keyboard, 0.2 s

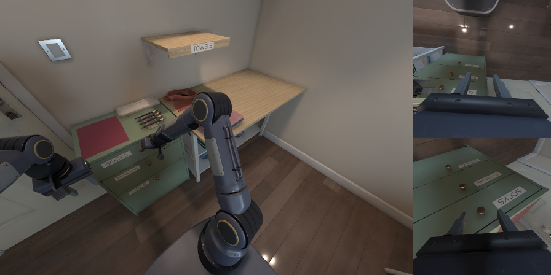R -336 593 499, -68 71 19, -67 -50 -55, 70. L -415 453 211, -9 99 11, -77 0 -64, 50. Base. Head -40 45. Camera 724, 0 71 70, 100 0 0

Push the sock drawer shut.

R> d23 r18 s22
